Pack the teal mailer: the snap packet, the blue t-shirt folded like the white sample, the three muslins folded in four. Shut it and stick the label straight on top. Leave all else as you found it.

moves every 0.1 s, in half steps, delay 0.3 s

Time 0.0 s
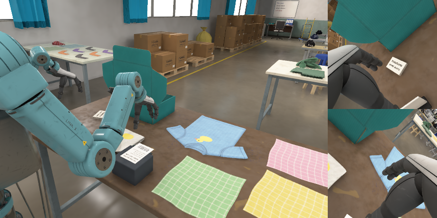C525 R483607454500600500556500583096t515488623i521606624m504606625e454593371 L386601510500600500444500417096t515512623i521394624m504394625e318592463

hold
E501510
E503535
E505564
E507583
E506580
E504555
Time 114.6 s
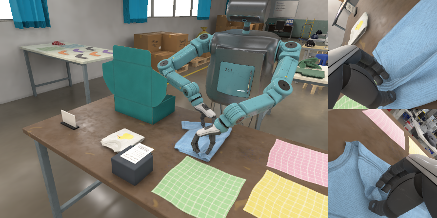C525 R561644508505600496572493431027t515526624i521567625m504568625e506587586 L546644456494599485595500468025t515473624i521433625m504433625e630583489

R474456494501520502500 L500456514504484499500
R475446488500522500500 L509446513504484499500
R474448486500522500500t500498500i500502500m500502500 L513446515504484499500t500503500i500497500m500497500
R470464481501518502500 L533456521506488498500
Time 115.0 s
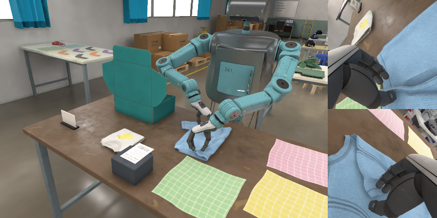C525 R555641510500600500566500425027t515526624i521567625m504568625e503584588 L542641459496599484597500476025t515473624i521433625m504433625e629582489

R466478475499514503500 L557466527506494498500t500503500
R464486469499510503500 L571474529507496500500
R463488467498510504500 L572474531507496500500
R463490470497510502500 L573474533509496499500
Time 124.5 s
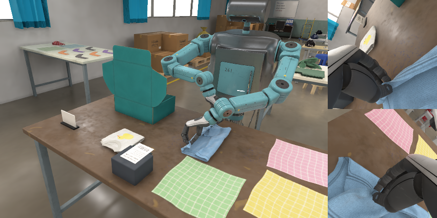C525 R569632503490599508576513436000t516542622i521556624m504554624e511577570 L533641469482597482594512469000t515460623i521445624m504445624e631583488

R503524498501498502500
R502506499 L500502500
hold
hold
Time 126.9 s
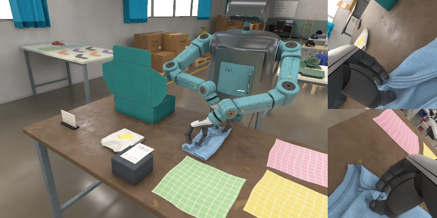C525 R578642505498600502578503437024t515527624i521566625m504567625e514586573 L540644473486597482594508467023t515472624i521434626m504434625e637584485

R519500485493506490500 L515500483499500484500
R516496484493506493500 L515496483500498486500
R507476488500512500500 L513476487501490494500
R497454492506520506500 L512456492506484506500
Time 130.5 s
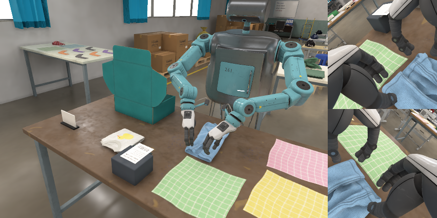C525 R534638464516598492472497404034t515523624i521571625m504572625e521585564 L552638450485598512579504562033t515477624i521429626m504429625e648581480

R500518500 L500520500
R500512500 L500514500
R500512500 L500512500
R500510500 Le499498498
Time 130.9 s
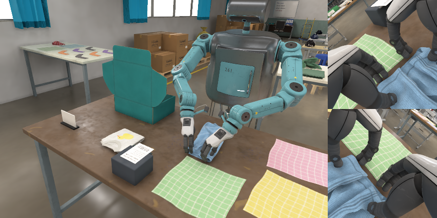C525 R534645462517598491471496404034t515523624i521571625m504572625e526587561 L551645448486598512577503563033t515477624i521429626m504429625e643584483

hold
Rt499499501 Lt501500500
hold
hold
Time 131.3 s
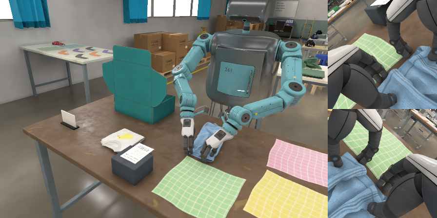C525 R534645461516598491471496404034t515523624i521571625m504572625e527587560 L551646448486598512577504563034t515478624i521429626m504429625e643584483

R498510501504500499500 L500508500502500499500
R500510500508500497500
R499510498508498497500 L498508501502500496500t501501501
R499508498508498497500t500499500 L498508501502502496500
hold
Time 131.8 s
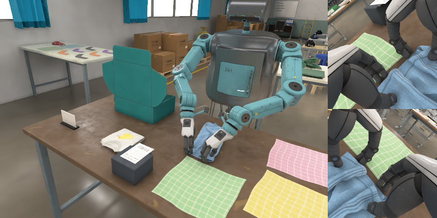C525 R534645461517598493471498404034t515523625i521571625m504572625e528587560 L551646448486598513577503563033t515477624i521429626m504429625e642584483

R498508501503500501500 L502508499502500499500
hold
hold
R501506504t500501500i500498500m500498500 L501508502t500499500i500501500
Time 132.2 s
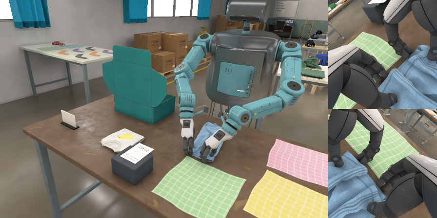C525 R534646461519598497472503404034t515523625i521571625m504572625e530585557 L551646448488598514578500563033t515478625i521429626m504429625e641583483

Rt500504500i500497500m500499500 L502508503t500493499i500505499m500502499
R502508506t500509498i500494499m500497499 L505508504t501486497i500509498m500505499
R502506506t501516496i500490497m500495498 L505506504t501481495i500512497m500507498
R502506506t501518495i499489497m500494498 L504506502t501484496i500510498m500506499
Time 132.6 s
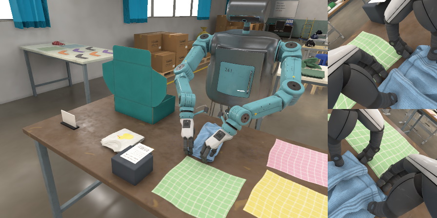C525 R534646462518598498472503404032t516524624i521570625m504571625e530585557 L551646448489598515578500563033t515477625i521429626m504429625e641583483

R499506506m500495499 L504504502t500490497m500505499
R501504504i500495499m500496500 L505502504t500494498i500504499m500504499
R501502504t500504499m500496500 L505502504t500495499i500504499m500504500
R502502506t500504499i500496499 L504502502t500500501i500501500m500502500
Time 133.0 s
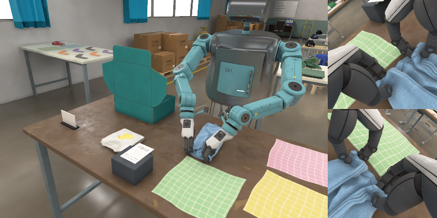C525 R534646463518598498472503404009t517539621i521559623m504566623e529586558 L552646449489598514578500563006t517459621i521442623m504436624e642584483

R502502506t500505499i500496499m500496499 L504502502t499503502i500500501m500501501
R501502504t500505499i500495499 L505502504t500500501i500502500m500502500
R501502504t500506498m500496499 L507504503t500497499i499504499m500503500
R502502506t499503499i500496499m500497500 L507504503t500494498i499506498m500504499
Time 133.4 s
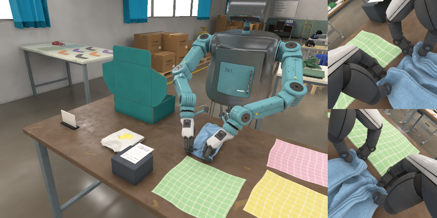C525 R535646464518598498472503404003t517542620i521558623m504563624e528586560 L553646450488598514578500563003t517458621i521442623m504438624e644584483

Rt500506499i499494499m500496500 Lt500492497i499507498m500505499
Rt500507498i499494498 Lt500492497i500507498
Ri499493498m500495499 Li500507498
R499504503t500508497i500492498 Lt501491497i500508498m501504499
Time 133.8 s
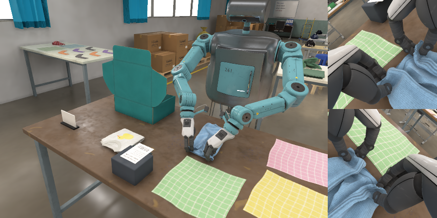C525 R535646465518598498472503404002t517542621i521557623m504561624e527587561 L553646450488598514578500563002t516458621i520443624m504440624e645584482

hold
Rt500509497m500495499 Lt500490497
Ri499492497 L501504502t500489496i500508497m500504499
Rt500510497 Li499509497
Ri499491497m500495498
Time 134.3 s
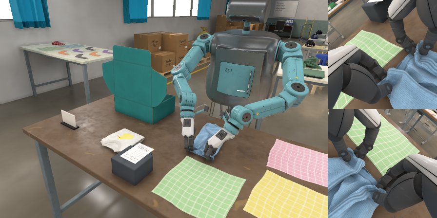C525 R535646465518598498472503404001t517542622i521556624m504560624e526587561 L554646450488598514578500563001t517459622i521444624m504442624e645584482

Rt500511496 Lt500489496m500505499
Rm500494498
Ri500490496 Li500510496m500505498
R500502500 L502502499t501488495
R502484503498500501500e487490506 L504484502498500501500
R504462507497498502500e473486514 L504460507497502502500
R506446513495496503500 L506442513495504503500t500490496i499508497m500503499
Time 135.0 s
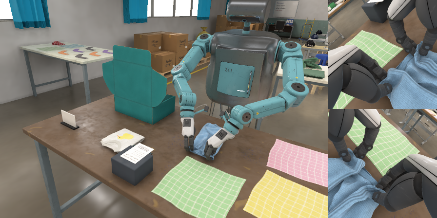C525 R535646465518598498472503404000t517542622i521556625m504559625e526587561 L554646451488598514578500563000t516459622i520444625m504443625e645584482

R510444518495496503500 L510440518495504503500t500495499i500505499m500499501
R513446523495496503500 L513442523495504503500t499497500i500504499m500498501
R518448526495496503500 L517448529497504502500
R521452534495496503500 L520452537497504502500t500496499i500505498m500501500
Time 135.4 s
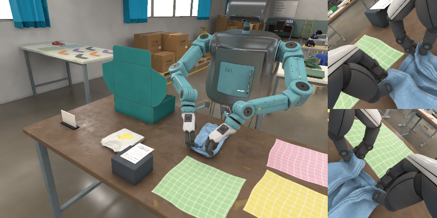C525 R536640466517599496474500404000t517542622i521556625m504557625e521585564 L555639452487598512579503562000t517458622i521444625m504446623e649582480

R521456539497498502500 L524454542495504503500e538482489
R525462544497498502500 L527458547495504503500
R527466544495496503500 L527464547497502502500t500494498i499506498
R519480531 L519480531498502501500t500495499i499505499
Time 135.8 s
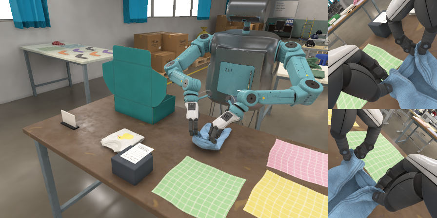C525 R539628472514599492476495403000t517542622i521556625m504557625e515584569 L558628458485598509580507559000t516459623i521444625m504444624e657579477

R506492513 L506492513
hold
Li500506498m500502500
Lt500494498
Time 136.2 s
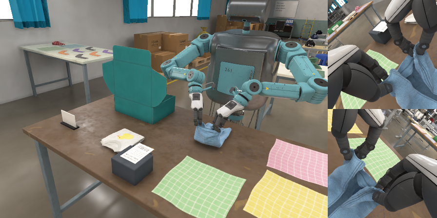C525 R544621480512599489478492403000t517542622i521556625m504557625e511584575 L563620467483598506581510558000t516459623i521444625m504445624e664577476

R503496505 L504496507
R515488526498498501500 L516488528498502501500i499507498
R527482547495496503500 L528480549496502501500
R534482557495496503500e481502532 L533480560494504502500
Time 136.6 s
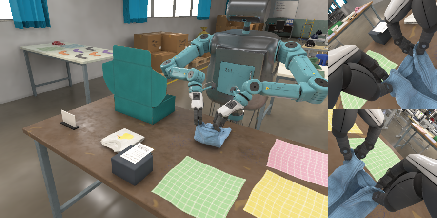C525 R544621481512599489478492403000t517542622i521556625m504557625e510584575 L563620467483598506581510557000t516459624i521444626m504446625e664577476

R534488557495498503500e484502530 L534488561495504503500t500493498
R534494557495498503500 L535496559497504502500m500502499
R534500557497496502500 L535502559497504502500
R531506556497496502500 L533508560497504502500
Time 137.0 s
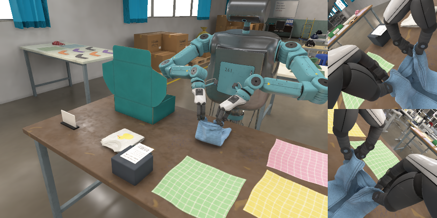C525 R549618489511599487481489403000t517542622i521556625m504557625e508584580 L568617475482598504582513556000t516459624i521445626m504446625e669577476

R531512554495496503500 L532512558495504503500
R530520552495496503500 L530518555494504502500e518516509
R528526549495496503500 L530526552496504501500e517518510
R526530545495496503500 L527532547497502502500e517524515
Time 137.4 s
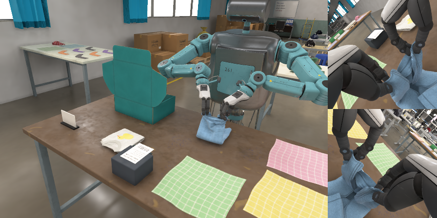C525 R555618501509598483483485403000t517542622i521556625m504557625e506587586 L575617488480598501583516553000t516459624i521444626m504447625e675580478

R525534541495496503500 L524538542497502502500
R522538536497496502500 L520542537495504503500
R519544531497496502500 L520546533495504503500
R515548526495496503500e509520528 L516550528495504503500
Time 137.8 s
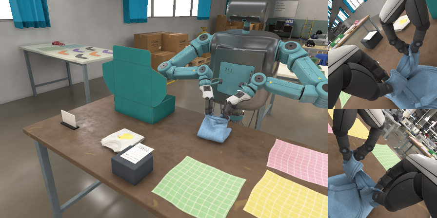C525 R561623511507598479486481403000t517542622i521556625m504557624e506592593 L581622499478598498584520550000t516459624i521444626m504447624e679584481

R512550521495498503500e508520526 L512552521497504502500
R506552513495498503500e511520524 L507556514496504501500
R504548507495498503500e509516520 L506550508496502501500
R502528503e505508511 L503528505497502502500
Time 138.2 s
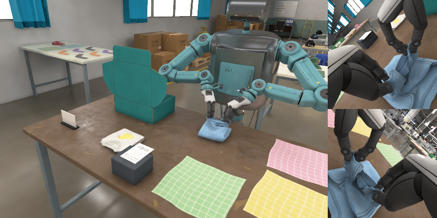C525 R565631518505597476489477403000t517542622i521556625m504557624e508597599 L585631506475597495585524547000t516459624i521444626m504447624e683591486

Re502502503
hold
hold
hold
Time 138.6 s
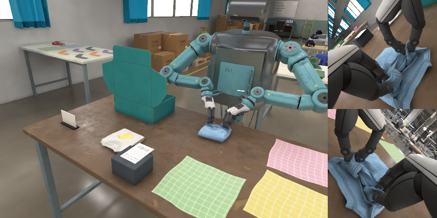C525 R567640520503596473491474404000t517542622i521556625m504557624e510600603 L587640508474596493585526545000t516459624i521444626m504447624e686595489

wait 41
R504502507508498497500 L503504505507502496500
R509504513513496494500 L506504508512504492500
R507502510508496494500t499505498i500495498m500499499 L504502507508502494500t500498498i500503498m500498500
Rt499494501i500504500m500505500 Lt500507500i500495500m500492501
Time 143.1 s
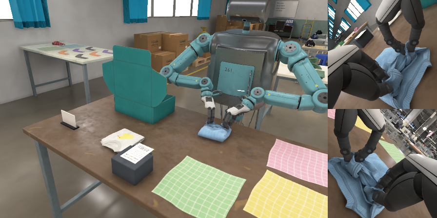C525 R567641520504596474491474404000t517542622i521556625m504557624e510600603 L587641508475596493586526545000t516459624i521444626m504447624e686595489

Rt498486502i500509501m500509501 Lt499513501i500490500m500488501
Rt498484502i500511501m500509501 Lt500514501i500489500m501488501
Ri500507501 Lt500509500i500493500m500493500
Rt500495500m500502500 Lt500503500
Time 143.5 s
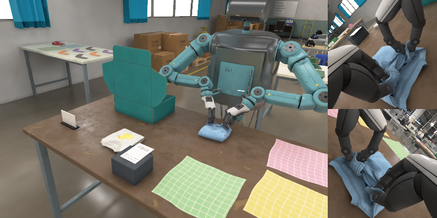C525 R568641522507598479492480402003t516540623i521557624m504559624e509599603 L588641510478597498587521545004t516462624i521443625m504442625e686594488

Rt500499500
R501500502 L501500502502500499500
R504500509503498498500 L507500507505502497500
R507500517508498494500 L513500513507504496500
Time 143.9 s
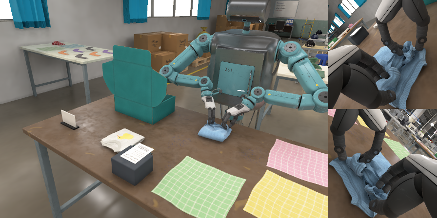C525 R568641522507598479492480402025t515527624i521566626m504567625e509599603 L588641510478597498587521545024t515473624i521434625m504434625e685594488

R509500520510496493500 L516500516508504494500
R510502522510496493500 L516500516510504493500
R510502522508496494500 L516502516510504493500
R510500522508498494500 L517502518510502493500
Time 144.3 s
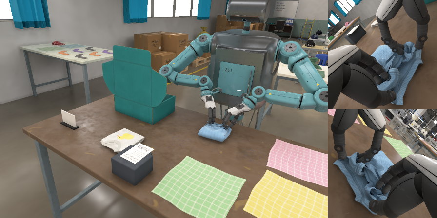C525 R569641524510598483493483402025t515527624i521566626m504567625e509599603 L590641512480598502588517544024t515473625i521434625m504433625e686593488

R512500521510496493500 L517500518510502493500
R510500518511496495500t500497500i500503500m500503500 L517498515508504494500t500502500i500498500m500498500
R503488512506500498500t500492500i500509500m500509500 L510490508502502496500t500508500i500492500m500493500
R499476506501502502500t500491500i500510500m500509500 L504478499498498497500t500510500i500490500m500491500e493488490
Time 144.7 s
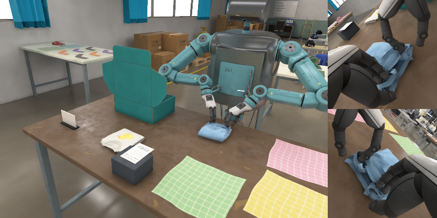C525 R571641529514598489495490401025t515527624i521566626m504567625e508598605 L593641515485598510590510543024t515473625i521434625m504433625e688591488

R496472501501502504500i500507500 L501472494e489486488
R496472498501502504500 L501472494496498498500e492490488
R496472498501504504500 L501472494494496499500i500499500e493494493
R496472498 L499472496
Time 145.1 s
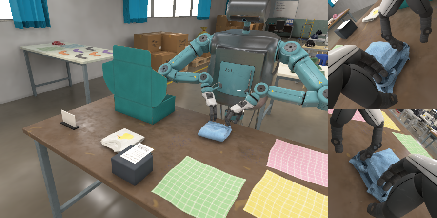C525 R572638532515599493495493400040t515520624i521575626m504575625e507597604 L595638517488599511590507543039t515480625i521426625m504426625e688589486

R497484499499502503500 L501482497
R500496500
L500500500
hold
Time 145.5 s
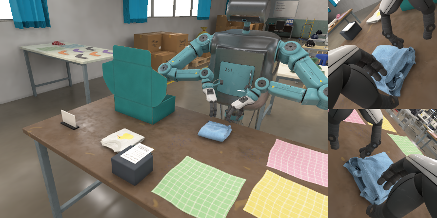C525 R571632531512599493493493400043t515518624i521576626m504576625e507596601 L595633515488599508589507544044t515483625i521423625m504424625e687587485

hold
hold
R499510488493506500500t500499500i500501500m500501500 L491510497497492507500t500501500i500499500m500499500
R500518476487514499500 L479520495496486512500
R500524471484516498500 L476524492495484513500
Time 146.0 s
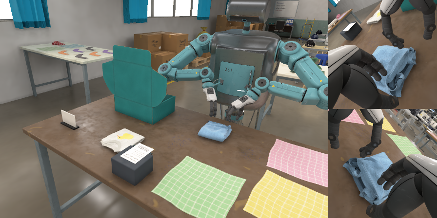C525 R571632531512599493493493400043t515518624i521576626m504576625e507596601 L595632515488599508589507544044t515483625i521423625m504424625e687587484

R500524471484514498500 L476522492495484513500
R500526483490510500500 L485524496497490509500
R501526494e506508506 L494526499
R500526500e501504504 L500528500
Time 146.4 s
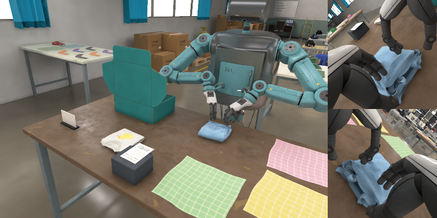C525 R571636526511598483484485402045t515517624i521577626m504577625e510599602 L591636514480598504584515552045t515483625i521423625m504423625e686592487

R498526501e502504506 L500526500
R500522500 L500522500
R500516500 L500516500
R502514499 L500516500
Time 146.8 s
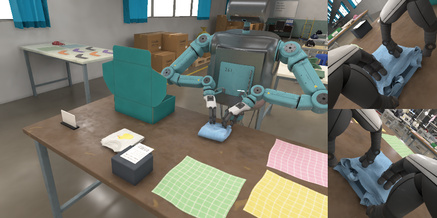C525 R571642524511597480481482403045t515517624i521577626m504577625e512602603 L590642514477597502582518555045t515483625i521423625m504423625e685596490

R500514500 L500514500
hold
Rt501499500 Lm501499500
Rm501500500
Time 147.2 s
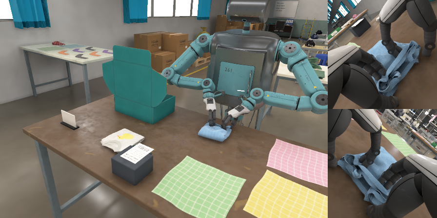C525 R571645524511597480481482403045t515517624i521577626m504577625e513603604 L589645514477597502582518554045t515483624i521423625m504423625e686597491

Lt501501500
Rt500501501i500498500m500498500 Lt501499500i500503500m500502500
R499506498497500499500t500504500i500496499m500499500 L499508498499500503500t501495500m500501500
R498506497496500501500t501510499i500492499m500496500 L498508497498500504500t501489499i500507499m500503500
R497508495496502501500t502518497i499489498m500494499 L498508494496498505500t502482497i500510498m500505499
R496506493496502501500t501516497i499490499m500494499 L497508492t501483497i500510498m500506499
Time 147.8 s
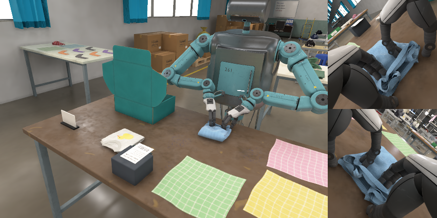C525 R571645524511597480481482403045t515518624i521577626m504577625e513603604 L590645514477597502582518554045t515483624i521423625m504423625e686597491

R497504495496500501500t501516496i500489498m500492499 L496504493498500504500t501484496i500511498m500508499
R496502498496500501500t501512497i500491498m500492499 L497502495498500504500t501489497i500509498m500507499
R496502498496502501500t500509498i500492498m500492499 L499504496498498504500t500491497i500508498m500507499
R496504498496502501500t500506499i500494499m500494499 L499504496498498504500i500506499m500506500
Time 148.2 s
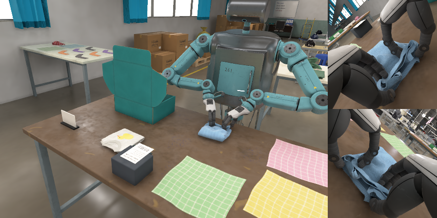C525 R571646523511597476481479404022t516532622i521566624m504572624e513604605 L589646513474597501581521555023t516468622i521433624m505427624e687598492

R495504496496500501500t500506499i500494499m500494500 L498502494498498504500t500495499i499505499m500505500
R495504496497500502500t500507498i500493498m500495499 L498502494497500502500t500495499i499505499m500505500
R495504496497502502500t500508497i499492497m500494499 L498504494497500502500t501493498i499506498m500505499
R495504496496502501500t500508497i499491497m500494499 L498504494498498504500t501492498i500507498m500505499
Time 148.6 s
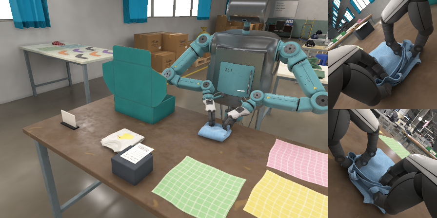C525 R570646522510596473480475405006t517541620i521559623m505565623e513604606 L588646512471596499580525554006t517458620i521440623m505435623e687598493

R495504496m500495499 L498504494498498504500i500508498
R495504496498500501500t500509497 L498504494498498504500m500504499
R496504498498502501500i500490497m500496499 Lt501491497i500509498m500504499
hold
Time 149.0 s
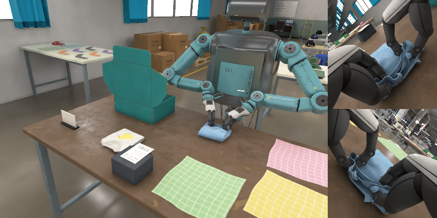C525 R570646521509595469480471406003t517542621i521559624m505561624e514605607 L588646511468595497579528554003t516458620i520441623m505438623e688599493

R497504499t500510497m500495499 L501504497499500498500t501490496m500504499
Rt500511496i500489496 Lt501489496i499509497
Lm500504499
Rm500495498
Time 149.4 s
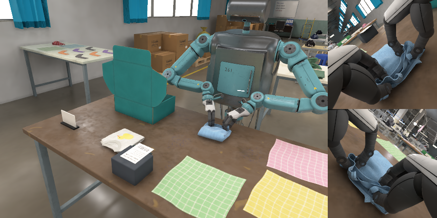C525 R569646521509594468480470407003t517542621i521559624m505560624e514605607 L587646511466594496578530554001t516458621i521442624m505440623e688599494

Li499510496m500504499
Lt501488495
R497504499 L501502497
R495494496504500499500 L498494494502500496500m500504499e491488487
R494482494509498499500 L496482491506500494500
R493474493511498498500 L494474492506500491500m500504499
R496472493509498499500t499505499i499493498m500498500 L496472493506502491500t500494498i500507498m500502499
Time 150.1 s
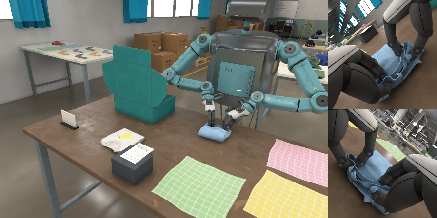C525 R569646521509594468480470407002t517542621i522559624m504560624e514605607 L587646511467594495578530554001t516458622i521442624m505441624e688599494

R496472493509500499500t499500500i499496499m500499500 L495472496504502492500t500499500i500503499m499500500
R496474493509500499500t499501500 L496474493504502492500
R498482494i499495499e490486482 L497482495t500498500i500504499
Lm500501500
